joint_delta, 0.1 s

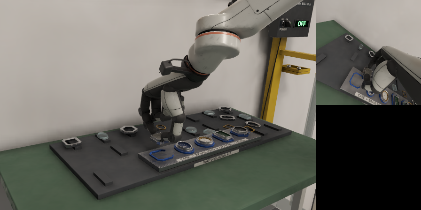R joints -57 30 100 -59 31 71, 474 535 53, 0 1 -100, 93 36 1, 14, tips 24 41 155, 25 89 157, 9 63 92, -14 60 82, -31 58 74. Torso joints 523. Base. Camera -233 759 370, 91 -28 -30, -28 -96 5

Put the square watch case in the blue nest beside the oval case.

R462484527476521543486t501519492i503482491m500501499r500501498l501501500 B500500500
